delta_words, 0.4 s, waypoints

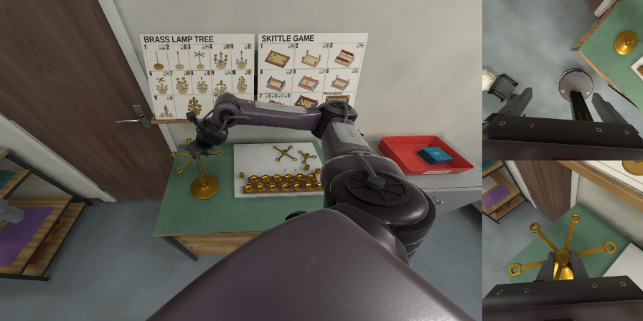R -178 468 440, -48 79 38, 62 0 79, 27. L -406 249 59, 0 100 0, 78 0 62, 110. Base. Head -39 50. Camera 752, 0 77 64, 100 0 0

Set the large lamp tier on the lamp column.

R left 10 down 134 ccw 1 close 27 L right 1 up 1 near 1 tipaway 0 B500500500
